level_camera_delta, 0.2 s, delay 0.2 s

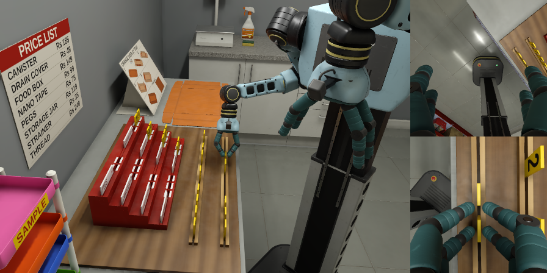R 105 693 1042, -2 92 -39, -100 0 6, 9, tips 19 -12 131, 19 13 131, -19 13 131, -19 -13 131. L 210 282 473, 0 100 0, -73 0 68, 112, tips 19 66 131, 19 -66 131, -19 -66 131, -19 66 131. Base. Camera 774, 2 51 86, 100 -4 0

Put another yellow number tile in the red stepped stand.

R499508499500500500492t500508500i500493500m500494500r500506500 B500500500
